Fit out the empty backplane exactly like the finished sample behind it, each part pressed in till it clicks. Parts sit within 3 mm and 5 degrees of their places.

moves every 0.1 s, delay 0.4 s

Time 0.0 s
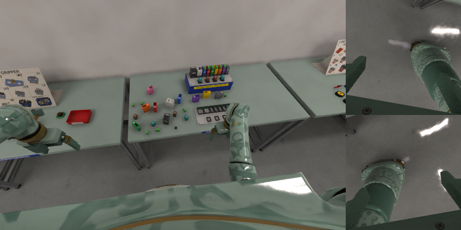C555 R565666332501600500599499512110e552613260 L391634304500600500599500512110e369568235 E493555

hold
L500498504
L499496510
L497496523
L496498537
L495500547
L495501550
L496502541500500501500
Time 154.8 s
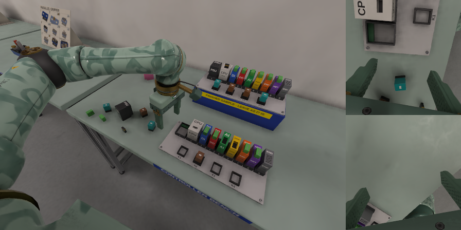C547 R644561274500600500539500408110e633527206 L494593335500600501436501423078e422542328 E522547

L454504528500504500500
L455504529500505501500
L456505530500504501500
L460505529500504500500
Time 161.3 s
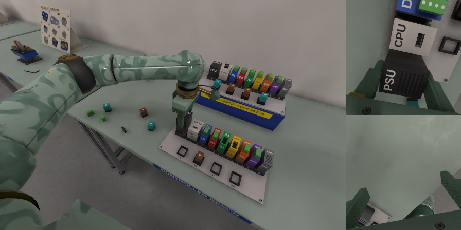C547 R644561274500600500539500408110e633527206 L511601341500600500449500414056e440546331 E522547

L500509500
L499510499
L499511499
L499510499
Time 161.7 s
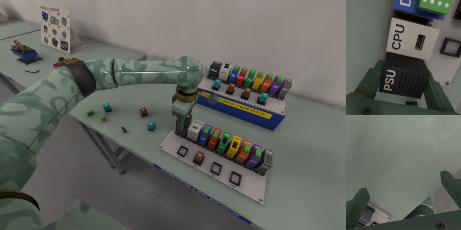C547 R644561274500600500539500408110e633527206 L511604341500600501449501414056e439549330 E522547

L499510500
hold
hold
L499502499
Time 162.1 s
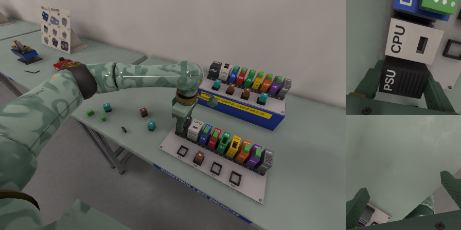C546 R644561274500600500539500408110e633527206 L511607341501600501449501414056e439551331 E522547

L499498499
L499497499
hold
hold
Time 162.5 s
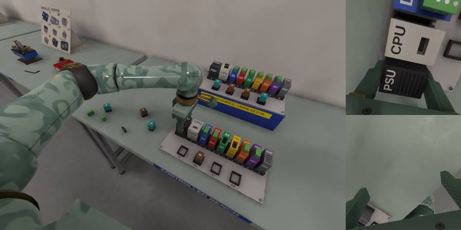C546 R644561274500600500539500408110e633527206 L511608341500600501449501414056e440551330 E522547

L499497499500500501512
hold
hold
hold
L500497500
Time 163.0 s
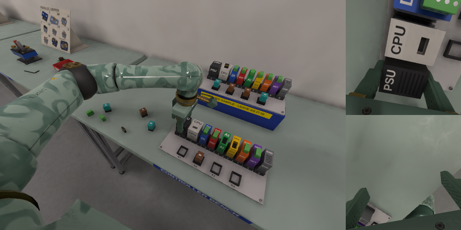C547 R644561274500600500539500408110e633527206 L511608341500600500449501414056e439551330 E522547

L500491500
L500480500
L500468500
L489470502500498500488
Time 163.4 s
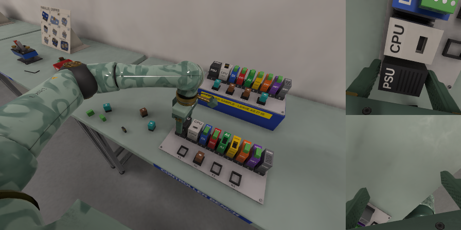C547 R644561274500600500539500408110e633527206 L511607341500600500449500414068e440550330 E522547

L468484505500495500500
L452501507499493500494
L447513507499492500500
L448519507500492500500
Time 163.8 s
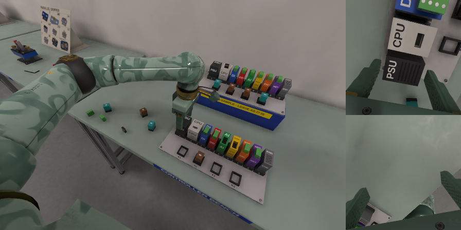C547 R644561274500600500539500408110e633527206 L511600341500600501449500414068e440545331 E522547

L451520507500492500500
L462517505499494500500
L477514502499496501500
L490509501
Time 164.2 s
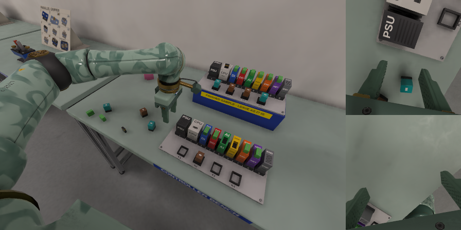C547 R644561274500600500539500408110e633527206 L495598343500600500457500410050e424544328 E522547

L498504500
hold
hold
hold
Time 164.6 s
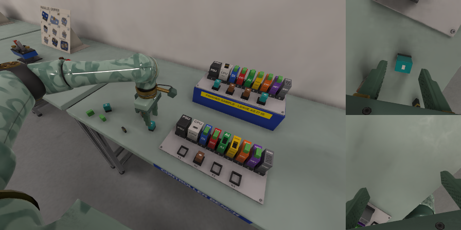C547 R644561274500600500539500408110e633527206 L479606346500600500466500406050e410548323 E522547

L500506500
L500512499
L499516499
L499515500
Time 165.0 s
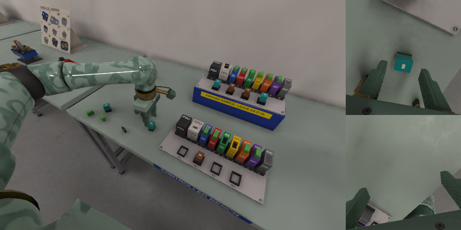C547 R644561274500600500539500408110e633527206 L478607346500600500466499406050e410548323 E522547

L500513499
L500510499
hold
L500501500
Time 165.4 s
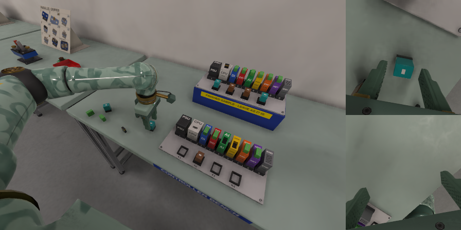C547 R644561274500600500539500408110e633527206 L478612346500600499466499406050e410550323 E522547

hold
L500500500501500500460
L499500500501500500460
L499500500500500500460
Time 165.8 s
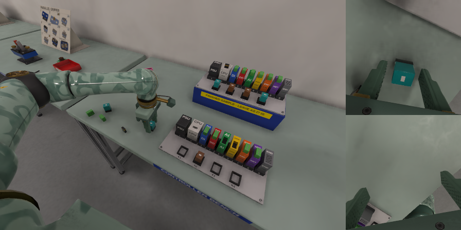C547 R644561274500600500539500408110e633527206 L478615346500600499466499406050e410553322 E522547

L500500499500500500490
L500497499500500500490
L500491499500500500490
L501480499
L503467498
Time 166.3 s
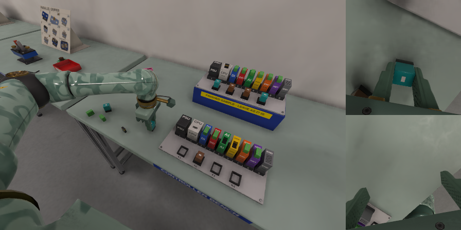C547 R644561274500600500539500408110e633527206 L478616346500600500466500406027e410553322 E522547

L509460493
L519459486499501500500
L530466479499502500500
L537475473500503500500
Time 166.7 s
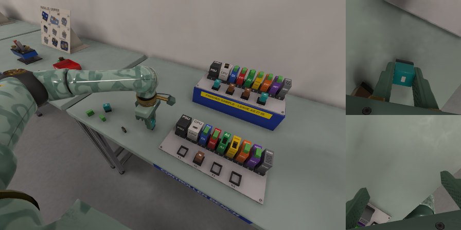C547 R644561274500600500539500408110e633527206 L478612345500600500466500406027e410551323 E522547

L541485470500504500500
L543492468
L543497468499503499500
L543499468500504499500
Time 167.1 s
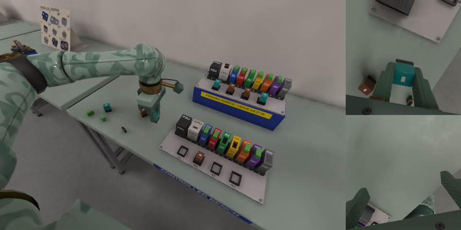C547 R644561274500600500539500408110e633527206 L486596340500600500465500406027e415542326 E522547

L543500468500504500500
L543501468500503500500
L543501468500503499500
L543501468500503499500e547503495
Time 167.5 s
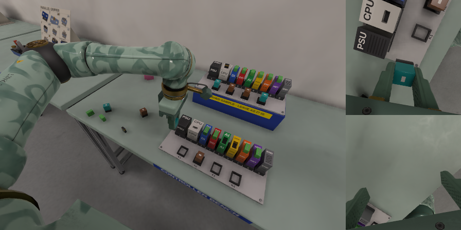C547 R644561274500600500539500408110e633527206 L503592327500600500460500408027e431538330 E522547

L543502468500503499500
L543504468499503499500
L542508469500503499500
L541515470500503499500
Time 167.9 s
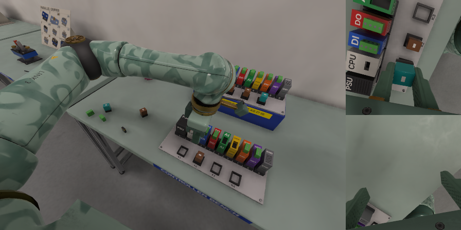C547 R644561274500600500539500408110e633527206 L522592314499600500456500410027e452536331 E522547

L534524475500503499500
L523533483
L512532491
L504522497
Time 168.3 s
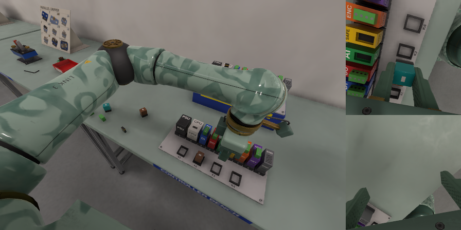C547 R644561273500600500539500408110e633527206 L540594300499600500452499412027e472537326 E522547

L500511500
hold
hold
hold
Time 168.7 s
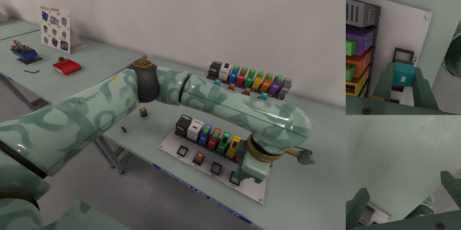C547 R644561273500600500539500408110e633527206 L550606293499600500450499414027e484546320 E522547

L500503500501501500500
L500506500502502501500
L500508500
L500508500
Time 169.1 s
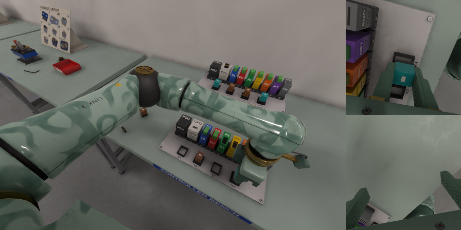C547 R644561273500600500539500408110e633527206 L551609293500600500450500414027e484548319 E522547

L499508500
L500508500e499510499
L500509500
L500510500
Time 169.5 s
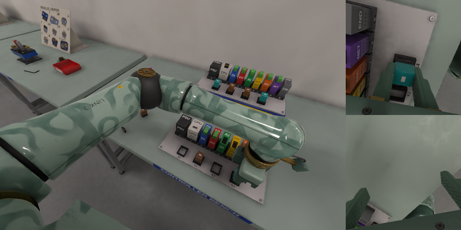C547 R644561273500600500539500408110e633527206 L551612293499600501448501414027e485549319 E522547

L500509500
hold
hold
L500502500
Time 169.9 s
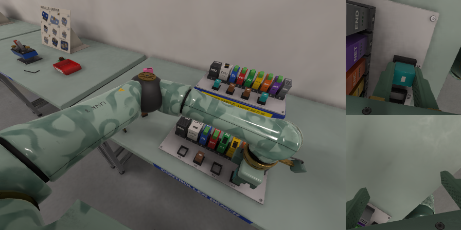C546 R644561273500600500539500408110e633527206 L551613293499600502448501415027e485551319 E522547

L500499500
L500498500
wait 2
L500498500500500500513
hold
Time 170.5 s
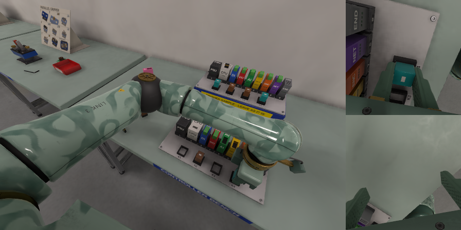C547 R644561273500600500539500408110e633527206 L551613293499600501448500415027e484551318 E522547

hold
hold
L499497499
L499491499
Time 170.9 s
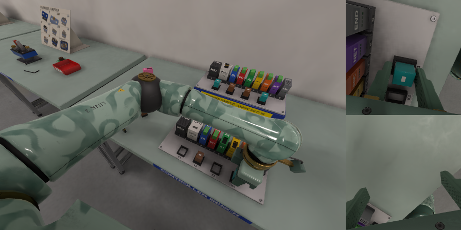C547 R644560273500600500539500408110e633527206 L551613293499600501448500415040e484551318 E522547

L499481500
L499469501
L489465506500501500500
L472470514500503500500
L458480522500505500500
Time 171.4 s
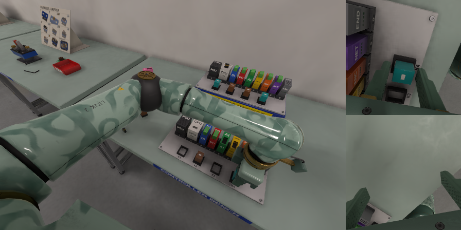C547 R644561273500600500539500408110e633527206 L551611293499600501448500414040e484550319 E522547

L453488526499506500500
L452494528499507501506e448502517
L452498529500507501500e448506513
L453499531500506501500e447506509
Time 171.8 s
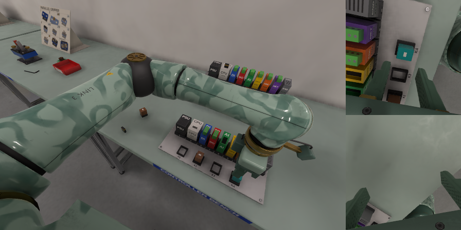C546 R644561273499600500539500408110e633527206 L545599296499600502446501416040e479541323 E522547

L453500532500506501500
L454500533500506501504
L455500535500507501500
L457500536499507500500
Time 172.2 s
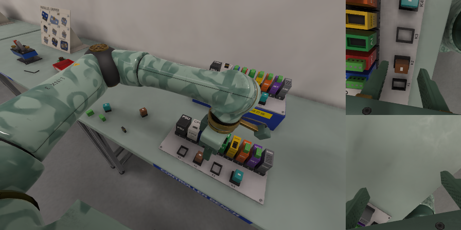C547 R644561273499600500539500408110e633527206 L526595307500600501439501421046e458540330 E522547

L457500537499506500500
L458500538500506501500
L460499539501506501500
L462500540500506501500
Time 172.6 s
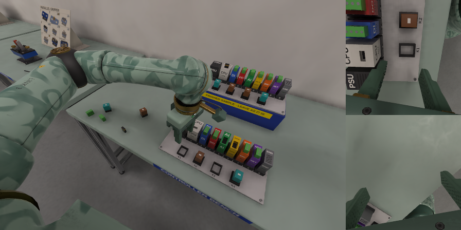C547 R644561273500600500539500408110e633527206 L507595321500600501432501427050e436542331 E522547

L463500541500506500500
L464503541500506500500
L465506542501506500500
L469513539501506500500
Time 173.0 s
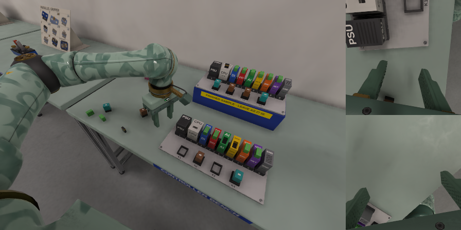C547 R644561273500600500539500408110e633527206 L490595337500600500425500434050e418544327 E522547

L474522535501505500500
L482525524500503501500
L491521512
L498513503
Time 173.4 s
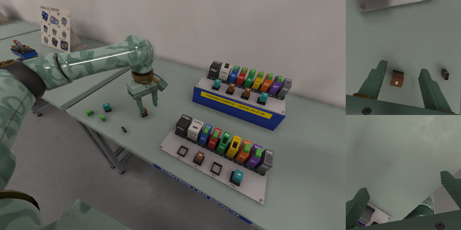C547 R644561273500600500539500408110e633527206 L475596355500600500419500441050e410547323 E522547

hold
hold
hold
hold
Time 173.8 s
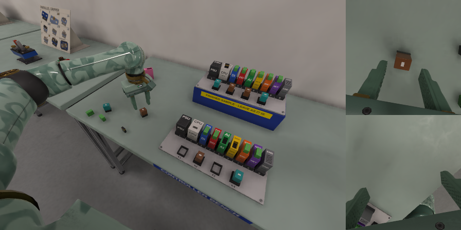C547 R644561273500600500539500408110e633527206 L466605365500600499417499445050e409552322 E522547

hold
hold
L501499499
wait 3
L500506500
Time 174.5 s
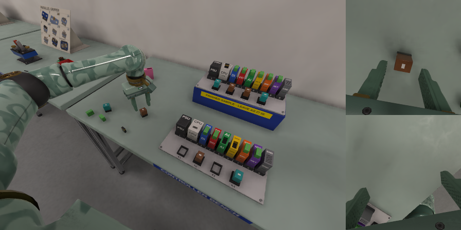C547 R644561273500600500539500408110e633527206 L467606366500600500417499445050e409552322 E522547

L499513500
L499516499
L500516499
L500514499
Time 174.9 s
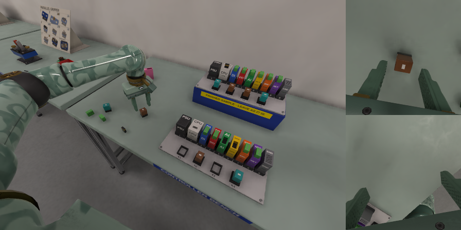C547 R644561273500600500539500408110e633527206 L467606365500600500417499445050e409552322 E522547

L499511499
L499505500
hold
hold
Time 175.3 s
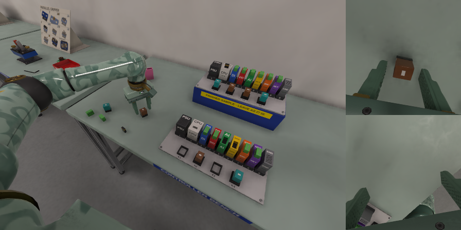C547 R644561273500600500539500408110e633527206 L467612365500600499417499445050e410555321 E522547

L500499500501500500460
L500500500501500500460
L500500499500500500468
hold
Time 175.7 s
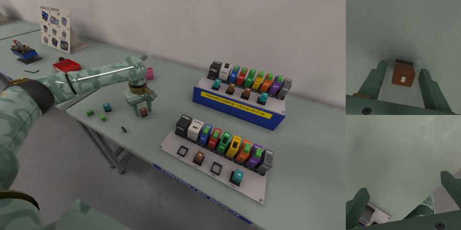C547 R644561273500600500539500408110e633527206 L467615365500600500417499445050e410557321 E522547

L500499500
L499494500
L500486500
L502471498
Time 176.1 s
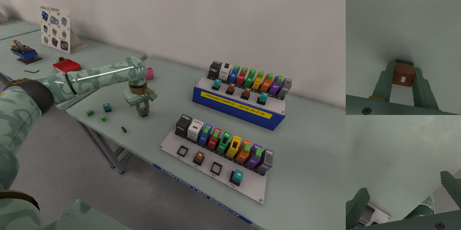C547 R644561273500600500539500408110e633527206 L467615365500600500417500445027e410557321 E522547

L507459494500499500500
L516456485500497500500
L525460476499495500500
L534471469499494500500
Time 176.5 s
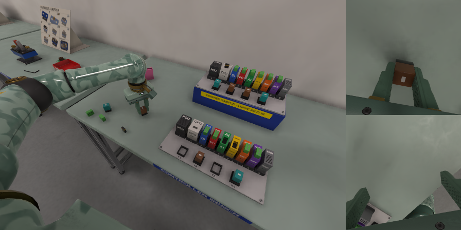C547 R644561273500600500539500408110e633527206 L467611365500600500417500445027e409556321 E522547

L539480464499493500500
L541489462500493500500
L542494461500493500500
L542497461499492500500
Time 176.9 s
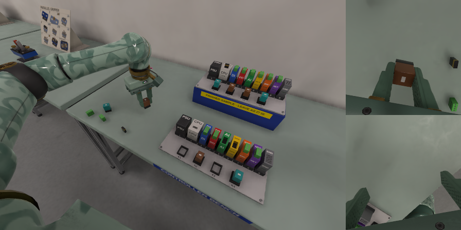C547 R644561273500600500539500408110e633527206 L475594358500600500420500440027e410547323 E522547

L542499461499492499500
L542499460499492499500
L542499461500493499500
L542499461500493500500e543495504
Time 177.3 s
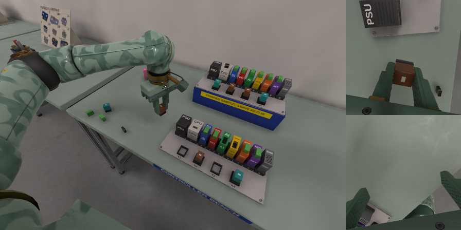C547 R644561273500600500539500408110e633527206 L492590342499600501426500432027e420542327 E522547

L541499461500492500500e546496501
L541502461500492499500e545496499
L541506462499493499500e546498496
L539513464499493499500e545504493
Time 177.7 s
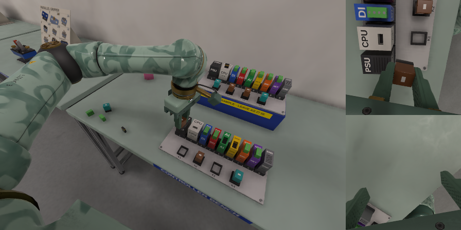C547 R644561273500600500539500408110e633527206 L510590326500600500435500424027e435539331 E522547

L536521467500494499500e542511490
L526532475500495499500e531522491
L515539484
L506532493500499499500
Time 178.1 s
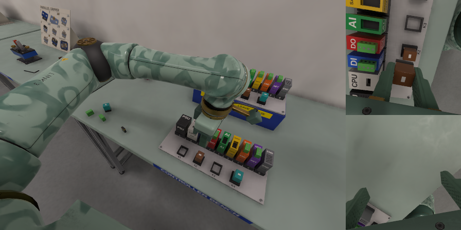C547 R644560273500600500539500408110e633527206 L527592310499600500444499417027e455537330 E522547

L501518499
L500507500
hold
hold
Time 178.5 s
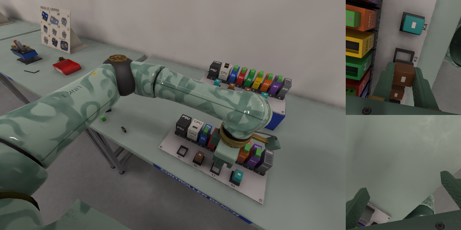C547 R644561273500600500539500408110e633527206 L537606301499600500449499414027e469545327 E522547

hold
hold
L499502499
L498505499500500501500
L498508500
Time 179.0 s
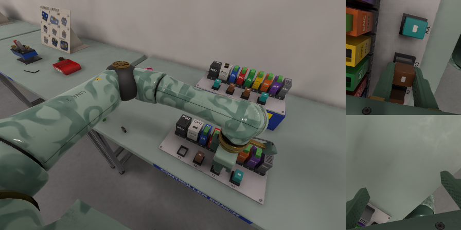C547 R644560273500600500539500408110e633527206 L537609301500600500449500414027e470548326 E522547

L499508500
L500508500
L499509500
L499509500
L499510500
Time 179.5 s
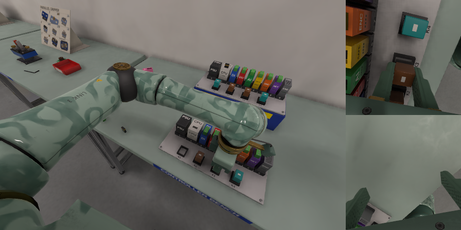C547 R644560273500600500539500408110e633527206 L537611301499600500449500414027e470550326 E522547

L499509500
hold
hold
L499502500
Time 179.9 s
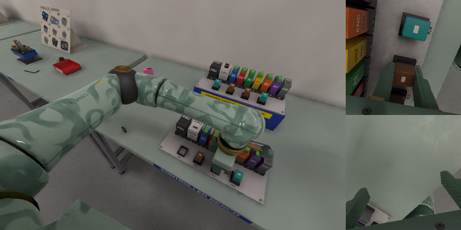C546 R644560274500600500539500408110e633527206 L537613301500600500449500414027e470551326 E522547

L499499500
L499498499
hold
hold
L499498499500500500513
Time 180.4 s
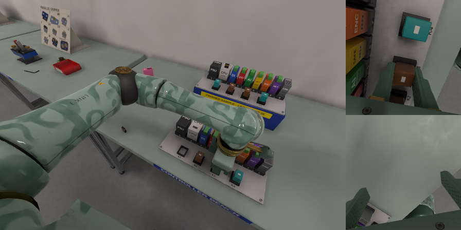C546 R644561273500600500539500408110e633527206 L537613301500600500449500414027e470551326 E522547

hold
hold
hold
L500497500
